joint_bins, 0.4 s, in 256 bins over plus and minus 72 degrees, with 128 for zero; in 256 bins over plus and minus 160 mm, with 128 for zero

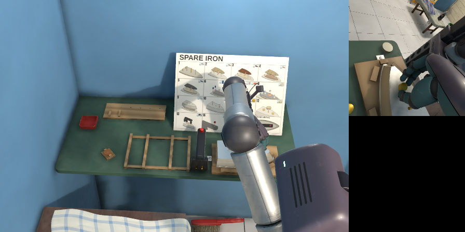R joints 6 38 -39 79 -2 100 139, 390 -272 922, -1 -1 -100, -100 4 1, 15, tips 14 30 124, 24 61 125, 6 59 125, -10 41 66, -21 39 59. Torso joints 545. Base. Camera -202 623 2014, 56 -49 -67, -66 -75 0

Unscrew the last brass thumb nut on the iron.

124 124 129 134 120 120 118 34 129 128 129 128 124 129 128 129 128 128 128 128 128 128 128 128 128 128 128
